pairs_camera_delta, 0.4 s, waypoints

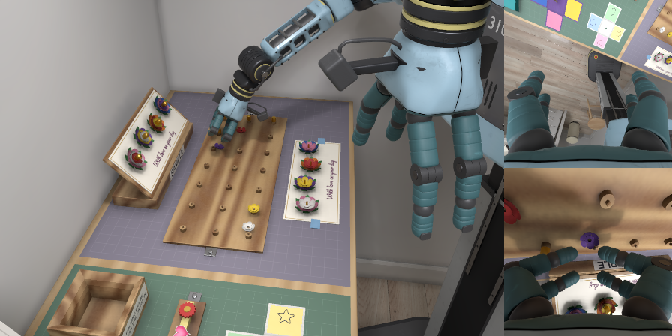R -94 -78 1204, -47 75 47, -4 52 -86, 22, tips 19 -19 109, 19 19 109, -19 19 109, -19 -19 109. L 144 2 434, 2 78 62, -20 -60 77, 112, tips 19 66 131, 19 -66 131, -19 -66 131, -19 66 131. Base. Camera 715, -2 -78 -62

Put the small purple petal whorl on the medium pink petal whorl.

R: position x=-12 y=+20 z=+10 rotation rx=-2.8 ry=-1.9 rz=+0.9 grip=-1 thumb thumb_x=+0 thumb_y=+0 thumb_z=+0 index index_x=+0 index_y=+0 index_z=+0 middle middle_x=+0 middle_y=+0 middle_z=+1 ring ring_x=+0 ring_y=+0 ring_z=+0 | L: position x=+0 y=+0 z=+0 rotation rx=+0.0 ry=+0.0 rz=+0.0 | base forward=+0 left=+0 turn_left=+0.0
